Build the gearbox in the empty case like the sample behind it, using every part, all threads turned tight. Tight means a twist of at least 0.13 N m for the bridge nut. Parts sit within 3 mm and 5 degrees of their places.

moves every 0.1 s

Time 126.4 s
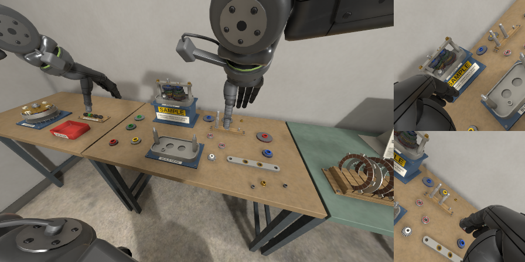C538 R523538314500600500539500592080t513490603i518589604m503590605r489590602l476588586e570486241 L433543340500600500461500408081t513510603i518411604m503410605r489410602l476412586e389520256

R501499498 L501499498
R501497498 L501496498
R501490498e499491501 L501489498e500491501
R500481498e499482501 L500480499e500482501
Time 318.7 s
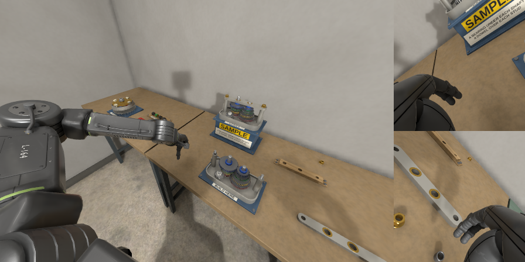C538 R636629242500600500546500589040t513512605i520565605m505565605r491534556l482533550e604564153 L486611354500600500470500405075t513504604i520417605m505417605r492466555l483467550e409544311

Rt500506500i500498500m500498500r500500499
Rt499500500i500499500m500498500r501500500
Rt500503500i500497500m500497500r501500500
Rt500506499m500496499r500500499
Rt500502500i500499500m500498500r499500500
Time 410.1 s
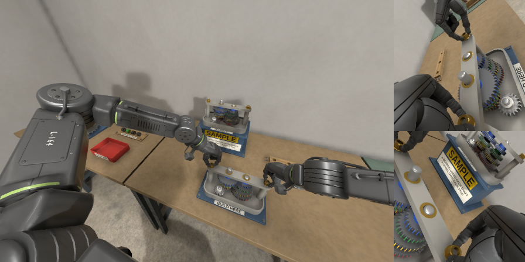C538 R566607312500600500498500600003t512529604i514552605m506537554r492534548l482534544e618530242 L518607331499600501400499498004t515472604i513449605m506463554r492467549l482467544e426538319

R501499499500554500500e482503533 L499499499499553500500t501471485i507533481m500499499r500499499l500499499
R500499499500561500500e469493543 L499499499499560500500
R500499499500565500500m500501499r499501499l500501499e452476548 L500499499499565499500
R499499499500567500500e436463547 L500499499499567499500
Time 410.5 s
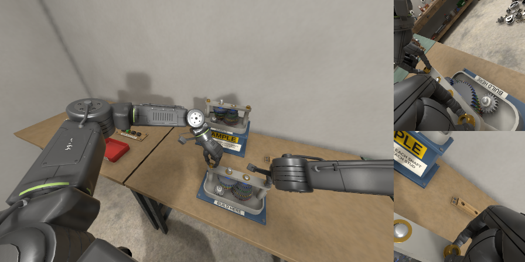C538 R566607312499600500567501575004t514528604i514551605m506538553r492535547l482535543e609528255 L518607331500600501425499566004t515472604i513449606m506462553r492466548l482466543e432549323

R500499499499565499500e427458540 L500499498499565500500t501472486i507533481r500499499l500499500e555500513
R500499499500561499500e432468531 L501499498499562500500e562474508
R500499498500545499500 L501498498500545501500e553464502
R500499498501524500500 L501498499500524501500
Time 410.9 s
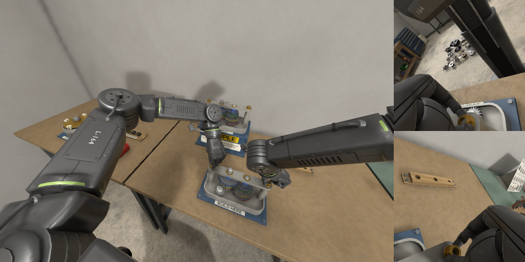C538 R567607311500600500599500517004t514528604i513551605m506538553r491535547l482535542e587516267 L518607331501600500482500598004t514472604i513449605m506462553r492465547l482465543e451543326

hold
hold
hold
R500499499500498500500t503528486i505472485r500501500 L500499498501498500500t500473488i506530484r499499500
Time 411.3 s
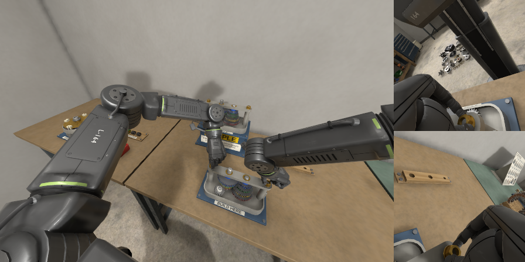C538 R566607312500600500599500514004t514528604i514551605m506538553r491535547l482535542e585516268 L518607331501600500486500599004t514472604i513449605m506462553r492465547l482465543e453541326

R500499499500495500500t501514495i502487495 L500499498501495500500t500487496i503515495
R500499499500487500500t500499500i500501500r500499500 L500499498500487500500t500501500i500499500r500501500e493497499
R501499499500477500500r500499500e508494491 L500499499500477501500r501501500
R501499498500461500500t500498500i500501500 L500500498500461500500t501501500i499498500e468503497
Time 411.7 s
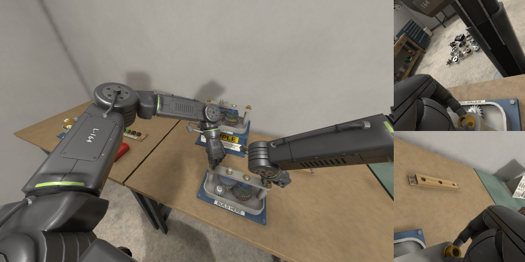C538 R566607312500600500594500533008t514525604i513553605m506538553r491535547l482535542e587515266 L518607331500600500466500594008t514474604i513447606m506462553r492465547l482465543e450540325

R500500498500446501500t499499500i500502500e534498475 L500499498500446500500t500501500i499498500e453509494
R499500497499437501500t499497500i500504500e558518466 L499499498500437500500t501503500i500497500
R499499498500434501500t499495500i500505500m500499504r500500501l500499503e573538458 L499499499500434499500t500505499i500495499m500502503r500501503l500502502e455492486
R501499498501436500500t499495500i500505500m500498506r500499505l500499502e572550453 L501499499500436499500t500504500i500496499m500500505l500501502
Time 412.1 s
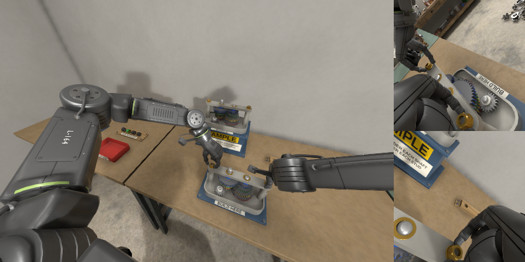C538 R566607312500600498545502589013t514521604i513558605m506537555r491535548l481535544e604519256 L518608331499600501410499544013t514478604i513442605m506463554r492466549l482466544e434540322

R503500499502439500500t499498500i499502500m499499507r500499504l501498505e560552452 L503499498500439499500t499502500i500497499m499500505r499501506l500502505
R503500499502448500500i499500500m499500505l500499502e542542460 L502498498500449498500i500499500m499500505l500501503e511445484
R502499499502458501500m500500504r500500504l501498503e525526471 L500498498500459498500i500501500m500501504e520449485
R501499499501467501500m500500502r500500504l501499502e514516481 L498498497499468499500m500500502r500500502l501500501e515470491
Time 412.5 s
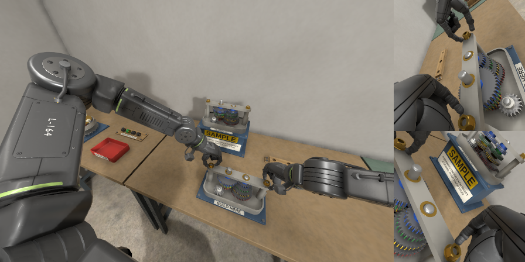C538 R566607312500600500485500599015t513520604i512559605m505536561r492534553l482533547e620533242 L518607331500600501401500485015t513479604i513441605m505463560r492467554l481467547e434523317

R500499499500470501500i500499500m500500502l501499502 L498499497499471499500m500500502l501500501e500498499
R499500500500470500500e504503493 L499499499499470499500l501500501e488521506
R499499500500464500500r500500501l500500501 L500499501500463499500r500500501l500500502
R499500500500458500500e504515500 L500499502501456500500m500500501
